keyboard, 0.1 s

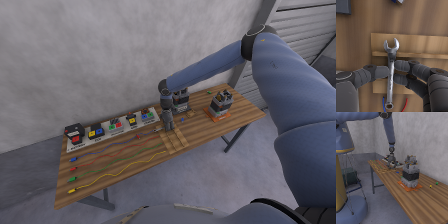R -10 776 558, 0 100 0, 43 -1 -90, 7, tips 0 -17 158, 15 13 160, -15 13 160. Base. Head -4 47. Camera 795, 0 74 67, 100 0 0

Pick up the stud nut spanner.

> z8 thumb 0 -2 0 index 0 2 0 middle 0 2 0
